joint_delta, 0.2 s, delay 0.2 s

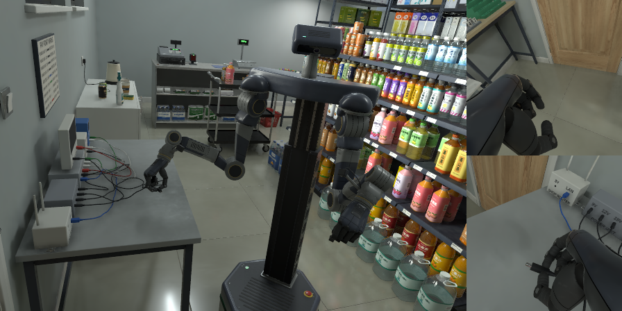R joints 31 15 25 96 28 -86 -22, 421 -437 70, 14 32 -94, 91 -40 0, 0, tips 18 35 105, 19 56 107, 7 44 65, -10 41 58, -21 41 53. L joints 32 16 -1 113 34 -100 -9, 440 269 155, 1 -34 -94, -100 0 -1, 10, tips 18 -29 106, 18 -65 108, 6 -44 74, -10 -40 66, -21 -39 60. Torso joints 614. Base. Camera 1395 348 752, -84 -40 -37, -46 88 10

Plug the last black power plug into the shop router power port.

R501505500502499492503500t501507496i501493496m500501497r499501498l500501498 L500500500500500500500501t500501500i500500500m500500500r500500500l500500500 B500500500
